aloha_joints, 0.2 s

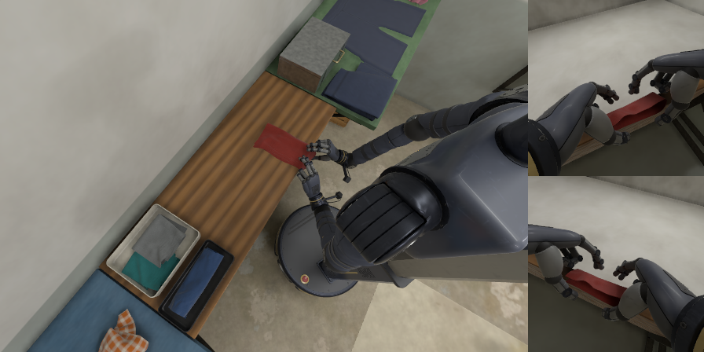R joints 25 18 -105 44 53 90 -4, 384 -22 -7, 58 79 -17, 10 14 98, 69, tips 15 5 124, 24 89 125, 7 89 125, -10 40 66, -21 39 59. L joints -12 -3 -35 49 23 85 -26, 355 40 -6, 98 -4 -17, -17 0 -99, 69, tips 15 -5 124, 24 -89 126, 7 -89 125, -10 -40 66, -21 -39 60. Torso joints 797. Base. Camera 121 445 876, 29 -25 -92, -54 -84 7
[-0.215, -0.047, -0.610, 0.848, 0.403, 1.490, -0.457, 0.72, 0.015, -0.005, 0.124, 0.024, -0.089, 0.126, 0.007, -0.089, 0.125, -0.010, -0.040, 0.066, -0.021, -0.039, 0.060, 0.430, 0.321, -1.825, 0.770, 0.932, 1.563, -0.071, 0.72, 0.015, 0.005, 0.124, 0.024, 0.089, 0.125, 0.007, 0.089, 0.125, -0.010, 0.040, 0.066, -0.021, 0.039, 0.059, 0.797, 0.000, 0.000, 0.000]

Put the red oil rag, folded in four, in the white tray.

[-0.232, -0.033, -0.615, 0.899, 0.408, 1.463, -0.471, 0.68, 0.015, -0.008, 0.124, 0.024, -0.087, 0.126, 0.007, -0.087, 0.125, -0.010, -0.040, 0.066, -0.021, -0.039, 0.060, 0.442, 0.347, -1.825, 0.830, 0.933, 1.541, -0.093, 0.70, 0.015, 0.006, 0.124, 0.024, 0.088, 0.125, 0.007, 0.088, 0.125, -0.010, 0.041, 0.066, -0.021, 0.039, 0.059, 0.797, 0.000, 0.000, 0.000]
